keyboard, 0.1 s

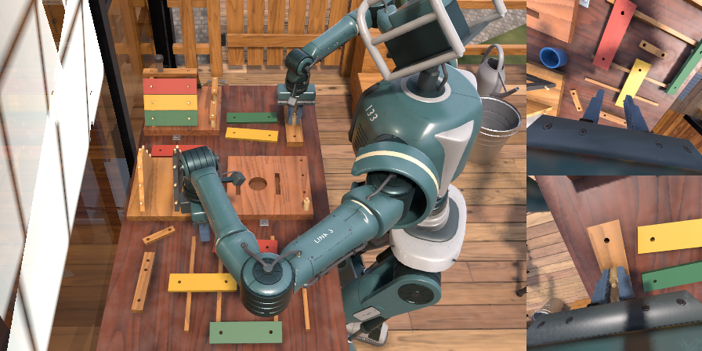R 115 1057 1251, 0 100 0, -100 0 -2, 14. L -117 951 740, 0 100 0, 17 0 -99, 36. Base. Camera 1098, 1 72 69, 100 -2 0

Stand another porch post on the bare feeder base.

R> r6 x5
